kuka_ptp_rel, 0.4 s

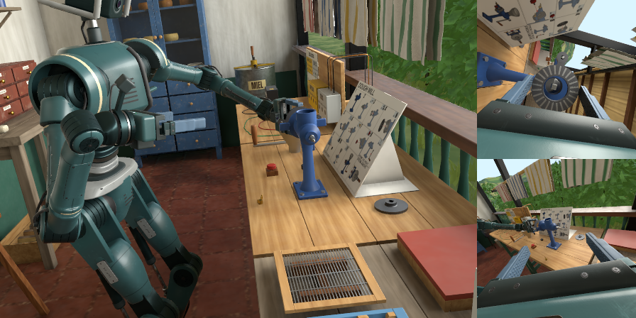R joints 4 31 45 122 -74 89 -36, 380 -324 356, 60 79 -14, 80 -60 1, 110. L joints 51 63 -77 89 26 32 -47, 562 230 199, 64 -76 1, 0 1 100, 89. Torso joints 438. Base. Camera 705 -1141 560, -24 91 -33, 97 22 -11

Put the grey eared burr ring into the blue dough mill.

L: PTP_REL {A1 -0.25, A2 -2.35, A3 0.93, A4 0.49, A5 0.28, A6 -2.77, A7 -1.10}
L: GRIP(79.0)
